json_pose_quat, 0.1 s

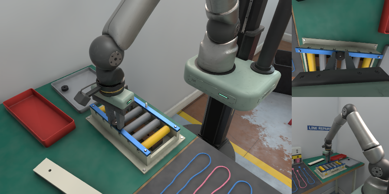R 551 5 76, 0 -1 -100, 19 -98 1, 24. Base. Camera 786 392 539, -52 -57 -64, -73 68 -1
{"arm": {"position": [0.551, 0.005, 0.076], "rotation": [0.003, 0.995, 0.097, 0.001], "gripper": 0.024}, "base": [0.000, 0.000, 0.000]}

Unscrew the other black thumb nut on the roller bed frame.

{"arm": {"position": [0.549, 0.005, 0.076], "rotation": [-0.001, 0.939, 0.345, -0.001], "gripper": 0.000}}
